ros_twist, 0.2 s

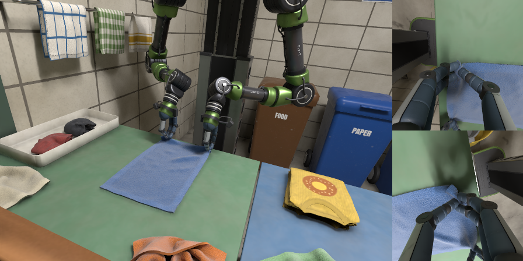R 246 -126 838, -3 1 -100, -98 21 3, 0, tips 0 -7 145, 12 7 148, -12 2 145. L 246 60 837, -3 0 -100, 100 -1 -3, 0, tips 0 9 146, 12 -6 148, -12 -6 147. Base. Camera 1011 264 1273, -86 -29 -43, -36 93 8

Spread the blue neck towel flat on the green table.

right_twist: {linear: {x: -0.017, y: 0.002, z: -0.025}, angular: {x: 0.00, y: 0.00, z: 0.00}}
right_gripper: {position: 0.019}
right_thumb: {thumb_x: 0.000, thumb_y: -0.095, thumb_z: 0.019}
right_index: {index_x: 0.000, index_y: 0.101, index_z: 0.015}
right_middle: {middle_x: 0.000, middle_y: 0.093, middle_z: 0.015}
left_twist: {linear: {x: -0.017, y: 0.001, z: -0.024}, angular: {x: 0.00, y: 0.00, z: 0.00}}
left_gripper: {position: 0.019}
left_thumb: {thumb_x: 0.000, thumb_y: 0.105, thumb_z: 0.015}
left_index: {index_x: 0.000, index_y: -0.101, index_z: 0.010}
left_middle: {middle_x: 0.000, middle_y: -0.097, middle_z: 0.010}
cmd_vel: {linear: {x: 0.000, y: 0.000}, angular: {z: 0.00}}
